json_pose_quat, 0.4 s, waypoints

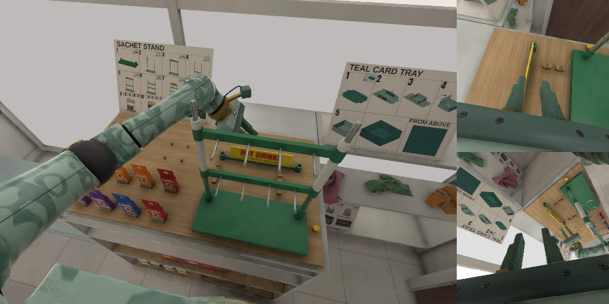R 444 -405 514, 28 31 -91, -84 53 -7, 30. L 552 36 164, 8 -68 -73, -100 -1 -10, 26. Base. Head 12 50. Camera 111 16 613, 63 13 -77, 21 -98 0
{"right": {"position": [0.444, -0.405, 0.514], "rotation": [0.202, -0.478, 0.852, 0.071], "gripper": 0.030}, "left": {"position": [0.552, 0.036, 0.164], "rotation": [0.226, 0.648, -0.666, 0.291], "gripper": 0.026}, "base": [0.000, 0.000, 0.000], "head": [0.209, 0.871]}

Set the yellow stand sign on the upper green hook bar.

{"right": {"position": [0.444, -0.405, 0.513]}, "left": {"position": [0.565, 0.043, 0.109], "rotation": [0.249, 0.622, -0.660, 0.339]}}
